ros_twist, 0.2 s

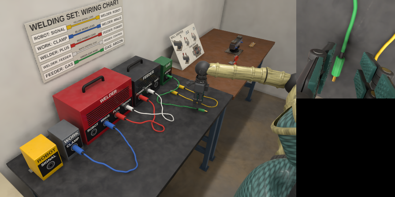R 638 -540 68, -1 -1 -100, 29 -96 0, 41. Base. Camera 147 524 932, 52 -61 -60, -76 -64 0

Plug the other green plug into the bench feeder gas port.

twist: {linear: {x: -0.026, y: 0.010, z: -0.017}, angular: {x: 0.00, y: 0.00, z: 0.00}}
gripper: {position: 0.041}
cmd_vel: {linear: {x: 0.000, y: 0.000}, angular: {z: 0.00}}
